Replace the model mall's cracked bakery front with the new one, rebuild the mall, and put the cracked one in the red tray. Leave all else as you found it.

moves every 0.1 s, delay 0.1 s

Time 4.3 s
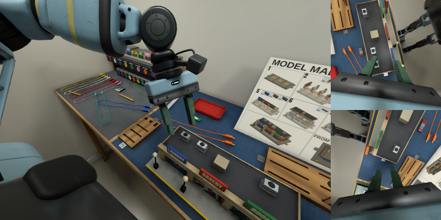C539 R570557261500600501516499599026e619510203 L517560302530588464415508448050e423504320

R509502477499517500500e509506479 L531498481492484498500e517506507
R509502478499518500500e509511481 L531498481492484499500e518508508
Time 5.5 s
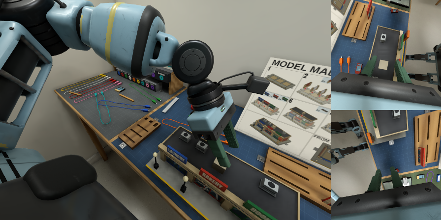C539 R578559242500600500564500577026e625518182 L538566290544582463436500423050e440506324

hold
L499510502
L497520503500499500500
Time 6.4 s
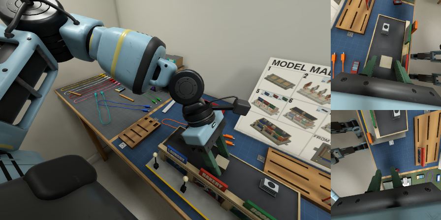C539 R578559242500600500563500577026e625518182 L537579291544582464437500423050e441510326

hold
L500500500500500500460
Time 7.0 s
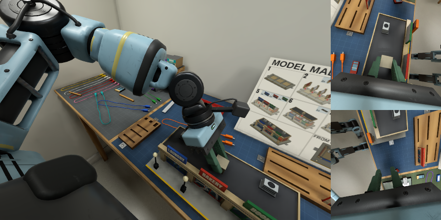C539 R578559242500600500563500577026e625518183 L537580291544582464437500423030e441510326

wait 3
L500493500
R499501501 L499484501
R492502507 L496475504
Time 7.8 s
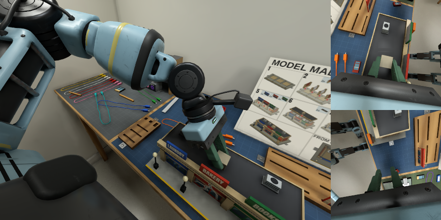C539 R574560245500600500563500577026e624517188 L535571293544582464437500423030e437508324

R466506528e487485544 L470493526e463514502
R463506531e483485547 L465500530
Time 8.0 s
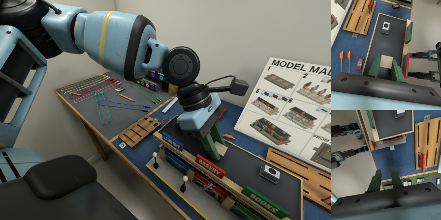C539 R569560249500600500563500577026e622513197 L530569296544582464437500423030e429510325

R463506532e480487547 L464500530
R463507531e478490546 L465499528
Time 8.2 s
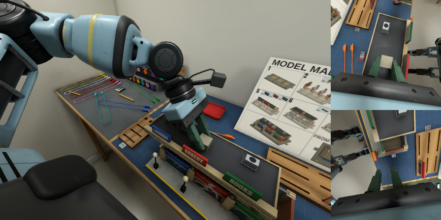C539 R561562256500600500563500577026e618510207 L523569303545582464437500423030e420514324

R463507530e476493544 L465500529
R464506530e474496542 L465500529
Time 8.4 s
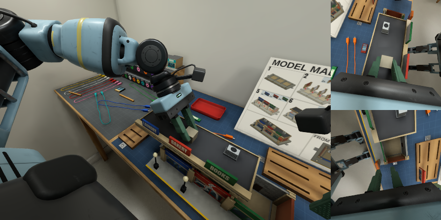C539 R553563263500600500563500577026e612509218 L515569309545582464437500423030e412517323

R464507531e471496540 L465500529
R464508531 L465499529
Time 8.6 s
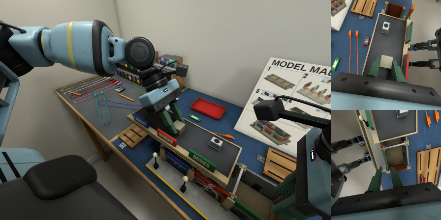C539 R545565269500600500563500577026e606508226 L507569315545582463436500423030e406521322

R465511529 L465499529
R472517523 L465499529
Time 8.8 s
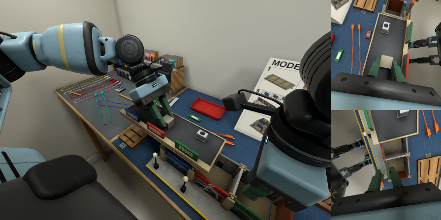C539 R537567276500600500563500577026e599509235 L500569322545582463436500423030e400524320

R480521517 L466499528
R489520510 L468499526
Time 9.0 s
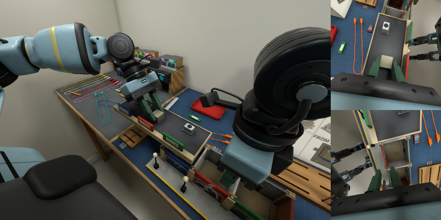C539 R531571281500600500563500577026e595511240 L492569328545582463436500423030e396526317

R495514505 L472499523
R498507501 L480499517
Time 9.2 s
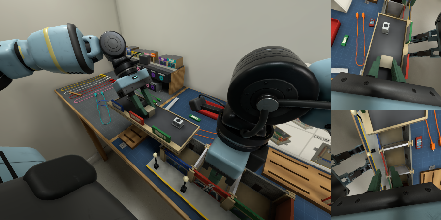C539 R529575282500600500563500577026e594512241 L485569333545582463436500423030e393528316

L487499511
L494500505
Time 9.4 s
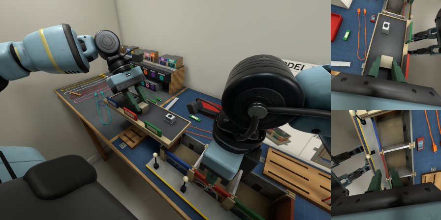C539 R529576283500600500563500577026e594513242 L480569337545582463436500423030e392529315

hold
R500500500
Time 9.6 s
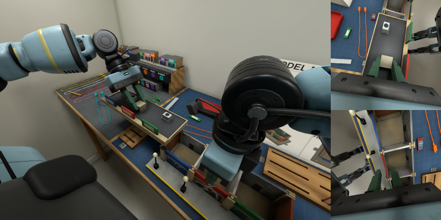C539 R529576283500600500563500577026e594513242 L480569338545582463436500423030e392529315

L500499500
hold
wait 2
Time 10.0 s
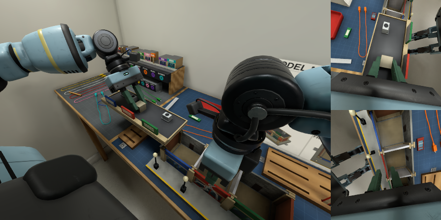C539 R529576283500600500563500577026e594513242 L480569338545582463437500423030e392529315

R500509499
R501519497e502505501
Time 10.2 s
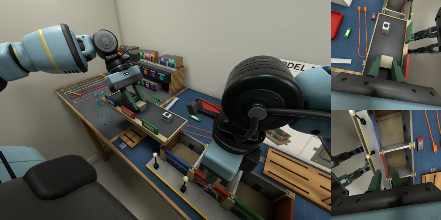C539 R529579282500600500563500577026e594513242 L480569338545582463437500423030e392529315

R501524497
R501522499
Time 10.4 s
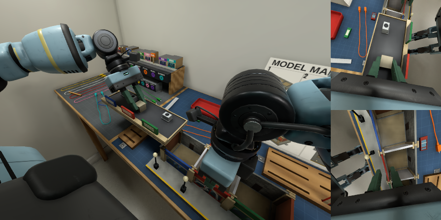C539 R529583282500600500563500577026e594515242 L480569338545582463437500423030e392529315

R500519499
R500513500
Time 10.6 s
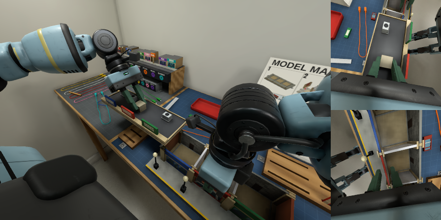C539 R529587282500600500563500577026e595517243 L480569338545582463437500423030e392529315

R500507500
hold
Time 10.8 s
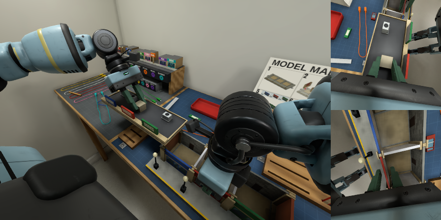C539 R529589282500600500563500577026e595518244 L480569338545582463437500423030e392529315

hold
R500500500500500500474
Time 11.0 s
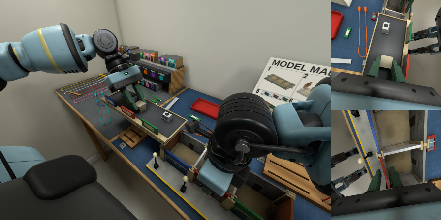C539 R529589282500600500563500577026e595518244 L480569338545582463437500423030e392529315

hold
hold
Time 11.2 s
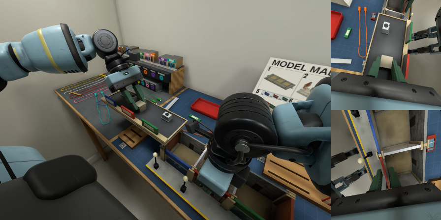C539 R529589282500600500563500577007e595518244 L480569338545582463437500423030e392529315

hold
hold
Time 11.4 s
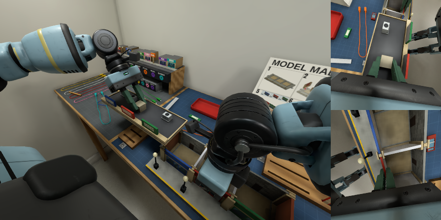C539 R529589282500600500563500577004e595518244 L480569338545582463437500423030e392529315

hold
R500490500
R500480500
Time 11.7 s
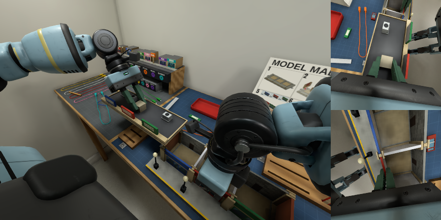C539 R529586282500600500563500577004e595517243 L480569338545582463437500423030e392529315

R500472500
R500466500
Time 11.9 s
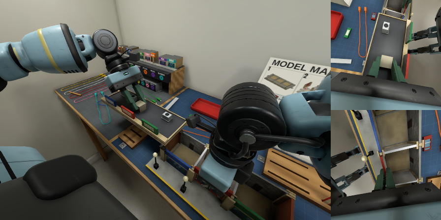C539 R529579282500600500563500577004e595515242 L480569338545582463437500423030e392529315

R502461500
R508463500e501482488
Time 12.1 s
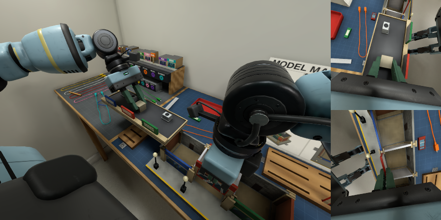C539 R530571282500600500563500577004e594511240 L480569338545582463437500423030e392529315

R525475502
R542489505
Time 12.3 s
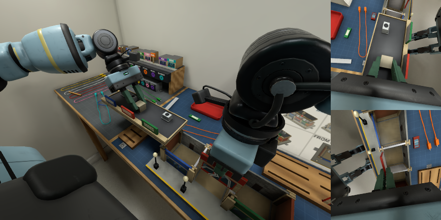C539 R534567282500600500563500577004e597508237 L480569338545582463437500423030e392529315

R550498506
R551500506
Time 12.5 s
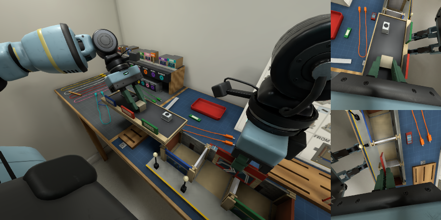C539 R545566284500600500563500577004e603510232 L480569338545582463437500423030e391529315

R550500506
R551499507e519507480
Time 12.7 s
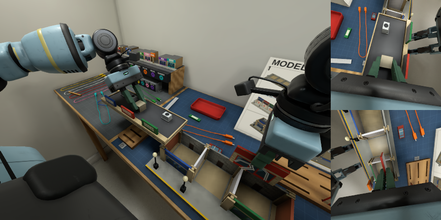C539 R556566285500600500563500577004e608513228 L480569338545582463437500423030e392529315

R551499506e516505481
R551499506
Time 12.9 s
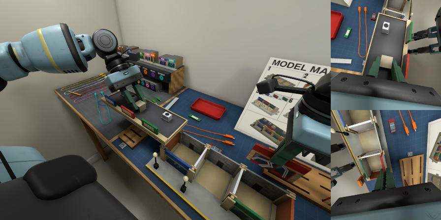C539 R567566287500600500563500577004e611514223 L480569338545582463437500423030e392529315

R550501506
R548505506
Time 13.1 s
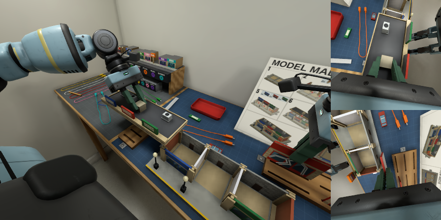C539 R578566288500600500563500577004e615517220 L480569338545582463437500423030e392529315

R539519505
R528534504
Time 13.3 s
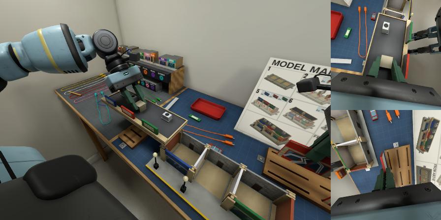C539 R588572290500600500563500577004e617520218 L480569338545582463437500423030e392529315

R515540503
R505538501e504513500
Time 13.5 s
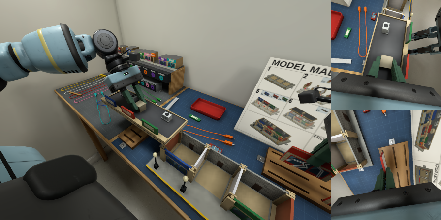C539 R591578290500600500563500577004e619524218 L480569338545582463437500423030e392529315

R500529500e502509501
R499518500
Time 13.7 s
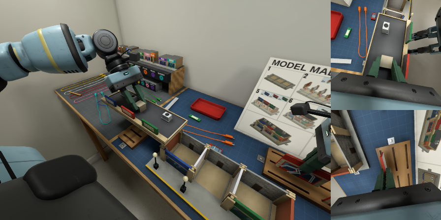C539 R591585290500600500563500577004e619526218 L480569338545582463437500423030e392529315

R499509499
hold
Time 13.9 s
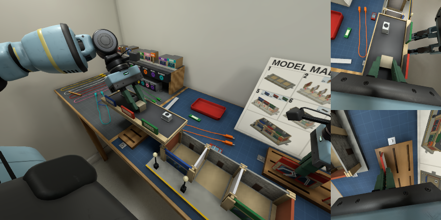C539 R591588290500600500563500577004e619527218 L480569338545582463437500423030e392529315

hold
hold
hold
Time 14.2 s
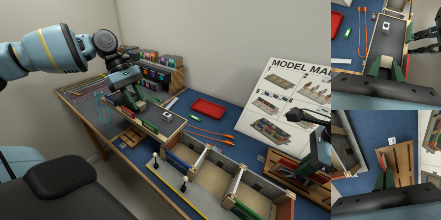C539 R591588290500600500563500577004e619527218 L480569338545582463437500423030e392529315

R498500499
R495501497
R496504497
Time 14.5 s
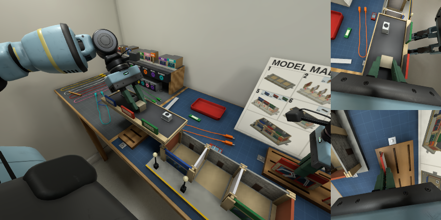C539 R590588290500600500563500577004e619527218 L480569338545582463437500423030e392529315

R498507498
R499508499
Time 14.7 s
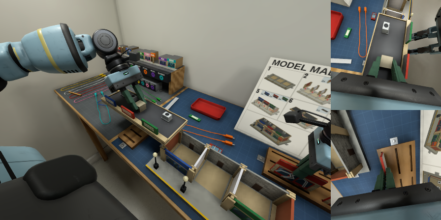C539 R589589289500600500563500577004e620528218 L480569338545582463437500423030e392529315

R500508499
hold
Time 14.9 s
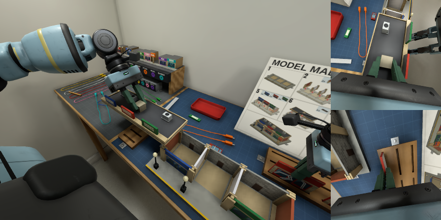C539 R589590289500600500563500577004e620529218 L480569338545582463437500423030e392529315

hold
hold
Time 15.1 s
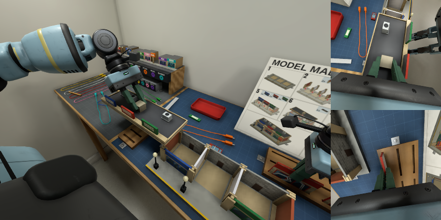C539 R589591289500600500563500577004e620529218 L480569338545582463437500423030e392529315

R500502500
R500503500500500500522
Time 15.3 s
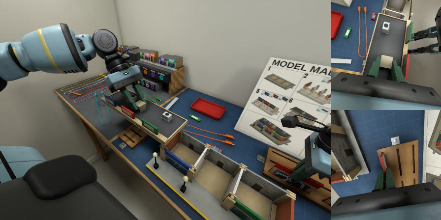C539 R589592289500600500563500577004e620529218 L480569338545582463437500423030e392529315

R500503500
R500501500
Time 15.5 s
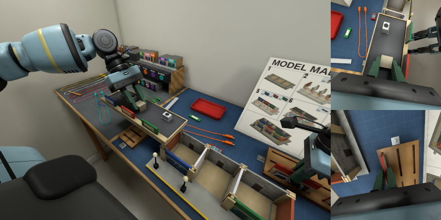C539 R589592289500600500563500577026e620530218 L480569338545582463437500423030e392529315

hold
hold
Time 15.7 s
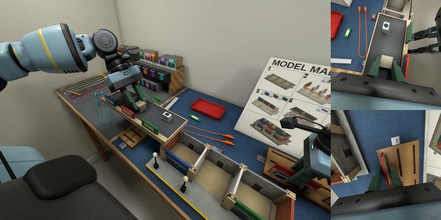C539 R589592289500600500563500577026e620530218 L480569338545582463437500423030e392529315

hold
R500498500
